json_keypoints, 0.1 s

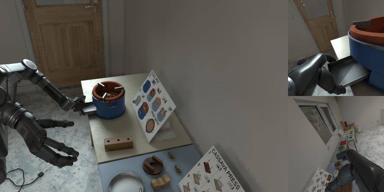R 299 -446 677, 88 -9 -46, -11 -99 -2, 96, tips 15 -12 123, 21 106 124, 4 106 125, -13 107 122, -28 104 102. L 458 436 44, 42 9 -90, -8 -99 -14, 84, tips 15 2 124, 23 -96 125, 6 -97 125, -10 -43 56, -22 -41 51. Base. Camera 267 -957 1194, 34 72 -60, 92 -39 5
{"right": {"points": [192.4, -435.4, 731.8, 304.9, -388.4, 677.9, 292.3, -503.7, 675.9], "thumb": [14.9, -12.1, 123.1], "index": [21.1, 105.7, 124.2], "middle": [3.9, 106.3, 125.3], "ring": [-12.5, 106.7, 121.6], "little": [-28.2, 104.4, 102.2]}, "left": {"points": [407.0, 425.5, 152.1, 453.7, 384.9, 36.9, 462.0, 487.6, 51.0], "thumb": [15.1, 2.4, 124.4], "index": [23.3, -96.5, 125.1], "middle": [6.0, -96.6, 125.0], "ring": [-10.0, -42.6, 56.0], "little": [-22.0, -41.4, 50.8]}, "base": [0.0, 0.0, 0.000]}

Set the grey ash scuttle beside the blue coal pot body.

{"right": {"points": [192.3, -435.3, 731.8, 304.8, -388.3, 677.9, 292.2, -503.6, 676.0], "thumb": [14.9, -12.0, 123.1]}, "left": {"points": [424.1, 436.5, 149.3, 470.3, 392.4, 38.3, 478.3, 481.5, 42.3], "thumb": [17.8, -34.9, 122.4], "index": [22.0, -74.7, 126.0], "middle": [5.9, -77.0, 123.9], "ring": [-10.5, -42.1, 56.5], "little": [-21.6, -41.4, 50.7]}}
